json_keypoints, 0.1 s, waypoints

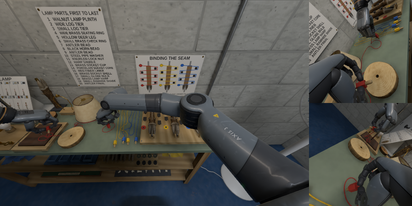R 531 278 797, 8 1 -100, -8 100 0, 0, tips 17 37 108, 24 51 109, 6 44 69, -13 41 62. L 452 528 855, 3 3 -100, -75 67 0, 4, tips 18 -30 108, 25 -57 109, 6 -44 68, -13 -41 60. Base. Head 0 40. Camera 136 1 1286, 77 0 -64, 0 -100 0
{"right": {"points": [520.8, 276.6, 916.8, 531.5, 267.7, 797.2, 530.0, 287.6, 797.3], "thumb": [17.3, 37.5, 107.6], "index": [24.3, 51.5, 109.3], "middle": [5.6, 43.8, 69.1], "ring": [-13.3, 41.0, 61.6]}, "left": {"points": [448.0, 524.0, 974.8, 443.0, 535.6, 854.9, 460.8, 519.8, 855.0], "thumb": [17.6, -30.0, 108.2], "index": [24.8, -56.9, 109.4], "middle": [5.6, -43.8, 68.1], "ring": [-13.4, -41.5, 60.3]}, "base": [0.0, 0.0, 0.000], "head": [-0.001, 0.697]}

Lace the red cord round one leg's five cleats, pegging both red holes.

{"right": {"points": [537.9, 251.2, 985.0, 559.0, 237.7, 867.2, 562.3, 257.4, 867.3], "thumb": [18.0, 39.1, 106.8], "index": [24.3, 49.2, 107.5], "middle": [5.6, 43.8, 69.2], "ring": [-13.1, 40.6, 61.8]}, "left": {"points": [447.4, 524.4, 974.6, 444.2, 534.5, 854.6, 459.2, 521.3, 854.8], "thumb": [18.2, -33.0, 106.3], "index": [24.8, -53.6, 107.7], "middle": [5.6, -43.8, 67.6], "ring": [-13.2, -40.5, 60.2]}, "base": [0.1, 0.0, -0.001], "head": [-0.013, 0.697]}
